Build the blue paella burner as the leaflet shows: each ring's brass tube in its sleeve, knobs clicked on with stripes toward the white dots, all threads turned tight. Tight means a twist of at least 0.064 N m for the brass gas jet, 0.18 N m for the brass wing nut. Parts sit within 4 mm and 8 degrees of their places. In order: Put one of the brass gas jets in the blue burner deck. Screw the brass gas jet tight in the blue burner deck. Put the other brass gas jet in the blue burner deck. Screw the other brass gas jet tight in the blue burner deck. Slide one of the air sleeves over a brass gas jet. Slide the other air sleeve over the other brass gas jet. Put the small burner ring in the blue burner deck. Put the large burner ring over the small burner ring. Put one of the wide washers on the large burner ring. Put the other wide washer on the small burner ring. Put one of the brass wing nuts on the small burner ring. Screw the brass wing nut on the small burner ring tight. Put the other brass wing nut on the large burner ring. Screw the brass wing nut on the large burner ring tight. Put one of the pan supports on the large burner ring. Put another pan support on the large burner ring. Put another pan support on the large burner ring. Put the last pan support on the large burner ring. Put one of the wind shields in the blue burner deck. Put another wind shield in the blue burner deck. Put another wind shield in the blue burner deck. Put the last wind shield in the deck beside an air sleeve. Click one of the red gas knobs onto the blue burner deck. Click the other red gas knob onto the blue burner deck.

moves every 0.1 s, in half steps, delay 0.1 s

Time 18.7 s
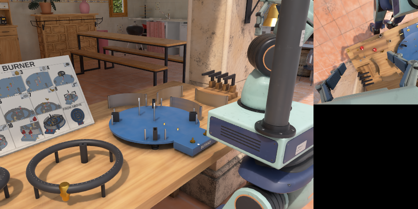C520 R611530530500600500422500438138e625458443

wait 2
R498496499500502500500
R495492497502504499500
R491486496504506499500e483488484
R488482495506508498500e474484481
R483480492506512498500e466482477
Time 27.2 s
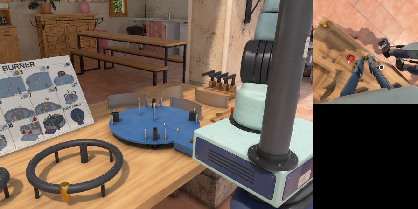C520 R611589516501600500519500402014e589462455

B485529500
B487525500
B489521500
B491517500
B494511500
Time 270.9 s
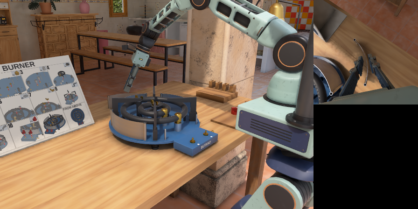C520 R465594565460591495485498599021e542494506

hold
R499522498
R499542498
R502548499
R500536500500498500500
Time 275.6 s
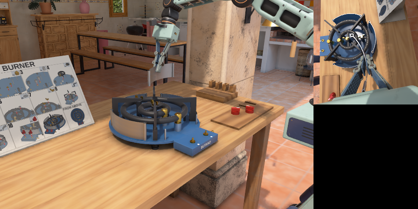C520 R502564533483592465409498540003e575492493

R536500404498398499500
R537502406498398499500
R535500406498396499500
R533498407499396498500
R534500409499396498500
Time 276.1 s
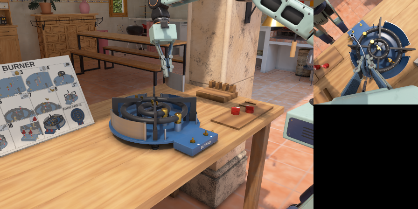C520 R512564508520592466415499448003e569486482

R532498409498398499500
R532498409498396499500
R532498409500396500500
R531500407500398500500
R529504408499400498500
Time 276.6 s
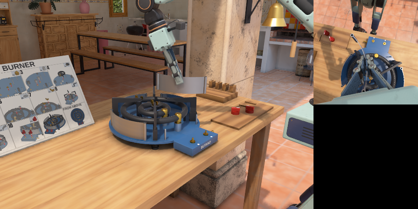C520 R520564487539592494485500401003e571474467

R525528415499402498500
R520552427498406499500
R513566452498420499500
R506570477498436499500
R500554494498462501500
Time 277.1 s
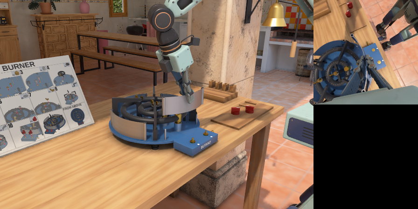C520 R526576469532591526565499424003e577464453

R499534498498484501500
R500514500
hold
hold
hold
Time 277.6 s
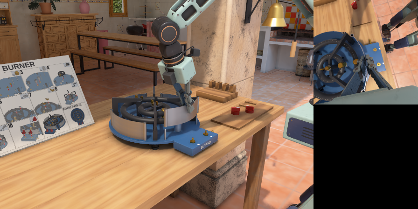C520 R525583468529591529574498432003e575465453

hold
hold
hold
R498500501
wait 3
R500506500
R500512500
R502516499
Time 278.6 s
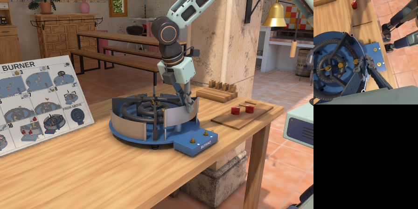C520 R525584468529591529574498432003e574466453

R502514499
R500508500
hold
hold
R500500500
